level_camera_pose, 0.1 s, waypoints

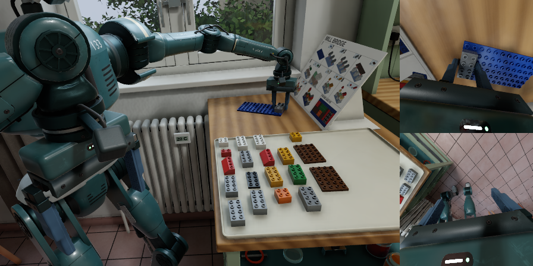R -148 239 253, 0 100 0, -53 0 -85, 110. L 302 440 1008, 0 100 -1, -88 0 48, 39. Base. Camera 1315, -4 47 88, 100 9 0
R463560313500600500447500415110 L575610502500600499412500548039 B500500500

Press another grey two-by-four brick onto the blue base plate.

L575610502500600500413500549039
